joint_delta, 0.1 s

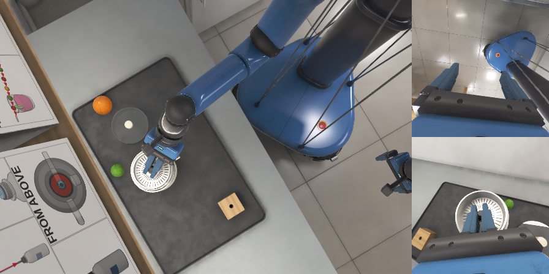R joints 18 8 103 14 -64 162, 626 -338 155, 76 -1 -65, -1 -100 0, 12. L joints 17 -25 131 0 -104 131, 273 274 56, 3 1 -100, -54 -84 -2, 94. Torso joints 787. Base. Camera 577 -200 1354, -9 -5 -99, -51 86 1

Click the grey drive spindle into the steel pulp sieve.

R500502483500505498488 L495503499499497505500 B500500500
